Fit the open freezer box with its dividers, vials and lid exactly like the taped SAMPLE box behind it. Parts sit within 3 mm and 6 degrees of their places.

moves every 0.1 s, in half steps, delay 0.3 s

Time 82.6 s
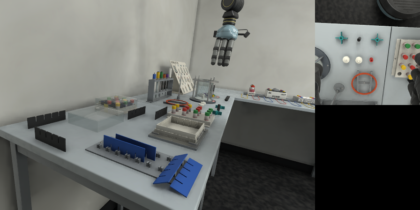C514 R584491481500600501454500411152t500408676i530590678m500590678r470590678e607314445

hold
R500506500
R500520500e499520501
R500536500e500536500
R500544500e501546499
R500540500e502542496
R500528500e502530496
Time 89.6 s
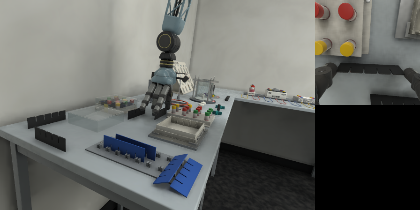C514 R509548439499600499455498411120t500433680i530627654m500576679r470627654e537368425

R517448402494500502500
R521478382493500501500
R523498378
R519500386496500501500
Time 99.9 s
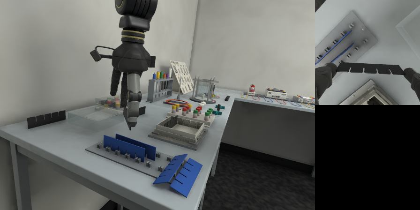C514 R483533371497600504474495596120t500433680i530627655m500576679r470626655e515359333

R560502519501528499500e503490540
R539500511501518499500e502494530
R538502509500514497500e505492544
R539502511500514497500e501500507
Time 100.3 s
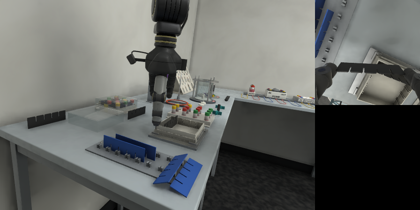C514 R504533378499600506511494599120t500433680i530627655m500576679r470626655e517351352

R542502514499516499500e495508461
R543500510500518500500e493514434
R567500518501524499500e492520434
R582500529503530500500e492524443
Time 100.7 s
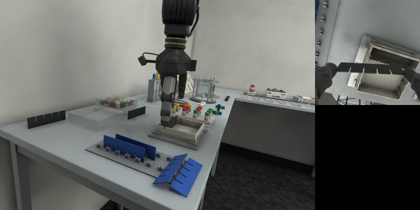C514 R511533380501600507521493598120t500433680i530626655m500576679r470626655e518350357

R582500529503526500500
R564504521503520500500
R538516512501512499500
R518522505
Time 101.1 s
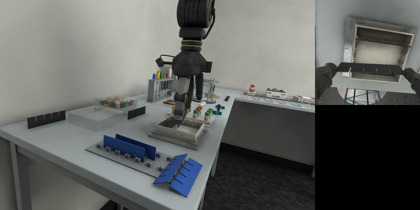C514 R525533384502600507538493592120t500433680i530627655m500576679r470626655e516354344

R503516500
hold
hold
hold
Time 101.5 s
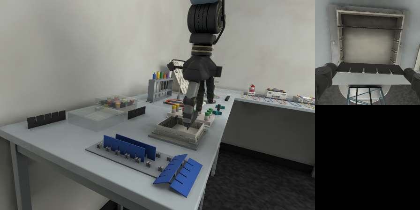C514 R532537386503600507544492589120t500433680i530627655m500576679r470626655e514361340

hold
R501500501500502500500
R504502502499502501500
R504506502
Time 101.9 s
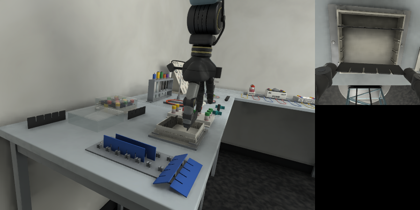C514 R532537386503600507544492589120t500433680i530627655m500576679r470626655e514361339

R501510501
R499508499
R496506496
R499508496496500501500
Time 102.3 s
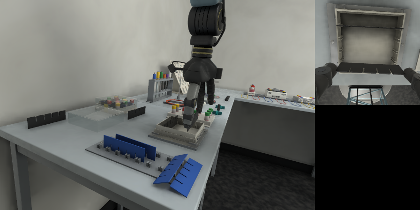C514 R532538386503600507545493589120t500433680i530627655m500576679r470626655e513362340

R500510500493500504500
R502510506490500506500
R502508506491500505500
R504508504
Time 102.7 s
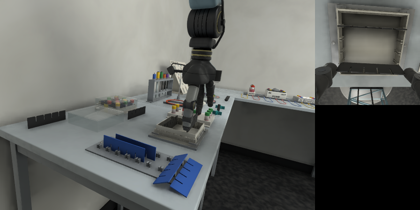C514 R532539385502600505545495589120t500433680i530627655m500576679r470626655e513363340

R501510504
R501512501
R500512500
R500512500
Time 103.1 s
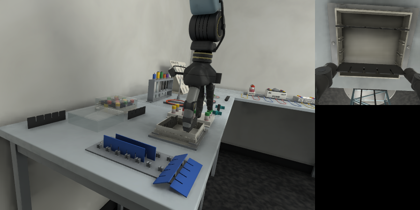C514 R532541386500600500545500589120t500433680i530627655m500576679r470626655e512366344

R500510500
R500506500
hold
hold
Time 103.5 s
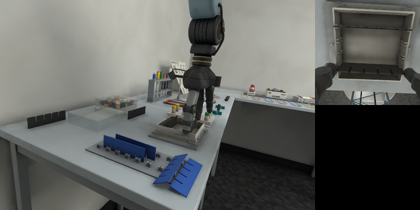C514 R532544386500600500545500589120t500433680i530627655m500576679r470626655e511369343

Rt500508501m500488502
Rt500503500m500496501
Rt500499500m500501500
hold
Rt500499500m500501500
Rt500499500
Rt500497500m500503500
Rt500496500m500504500
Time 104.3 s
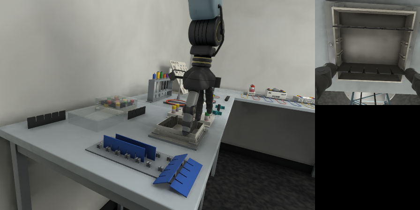C514 R532544386499600500545500589124t500431679i530627655m500579679r470626655e511370343

Rm500502500
Rt500492499i500499501r500499501
Rt500491498
R499486501t500491497i500499502r500499502
R494460500500498500500m500499499
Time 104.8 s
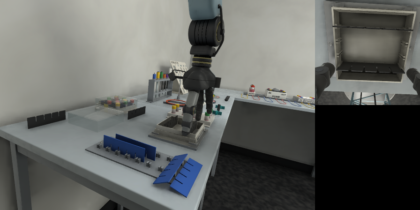C514 R532544386500600500545500589131t500428679i530627655m500582679r470626655e511370343

R469450501500484500500t500496498
R430462503499464499500
R399480504499448499500t500498499
R388492506500438500500e505486509
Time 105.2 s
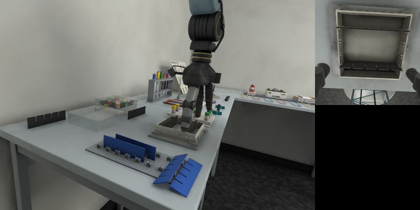C514 R530538386499600500542500591138t500419677i530625657m500580678r470625657e513362344

R389498505500432500500e497510476
R387500502500420500500e493526458
R381500504500412500500e491530460
R381500504501406501500e491532468
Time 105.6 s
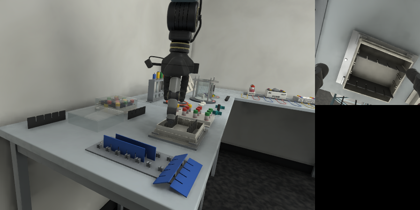C514 R512535387500600500508500600139t500418676i530624658m500580678r470624658e515357348

R386502505501404501500e490534485
R388500503500404503500e490532498
R392500505500406503500
R392500505500406503500
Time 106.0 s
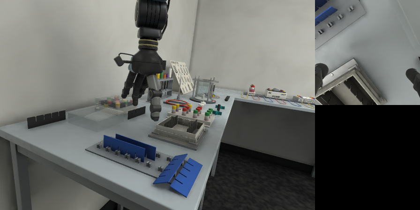C514 R485535388500600500440500580139t500418676i530624658m500580678r470624658e512365339

R392500505500406503500
R389500505500406503500e489538526
R389500505500406503500
R385502503500406503500
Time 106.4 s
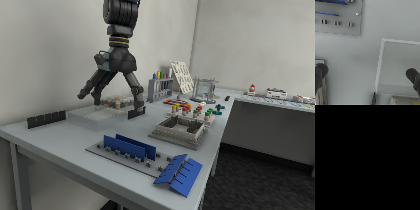C514 R465535389500600500406500533139t500418676i530624658m500580678r470624658e511370341

R381500504500406503500
R385500506500416503500e488568543
R392500505499426501500e492576536
R402502504499438501500
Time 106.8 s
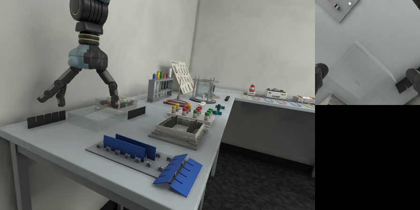C514 R442535390499600499406499467140t500418676i530624658m500580678r470624658e508379347

R415502504498450504500
R423504504498462504500
R443516502500470503500
R463534501500478503500
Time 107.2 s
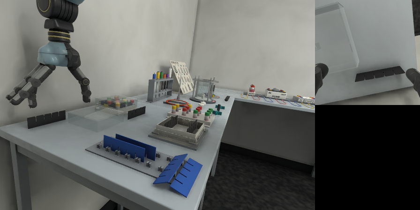C514 R421535391501600499434500425140t500418676i530624658m500580678r470624658e506395355

R483532499500486503500
R494514500
hold
hold
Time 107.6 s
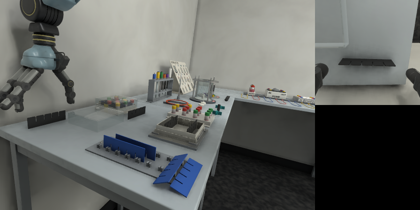C514 R410540391500600499451499413140t500418676i530624658m500580678r470624658e507412362

hold
R503518503
R504534504497502500500
R504542504
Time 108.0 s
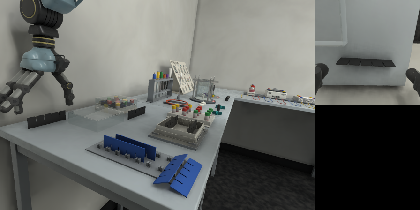C514 R410540391499600499452498412140t500418676i530624658m500580678r470624658e507415363

R499530501
R500516500
hold
hold
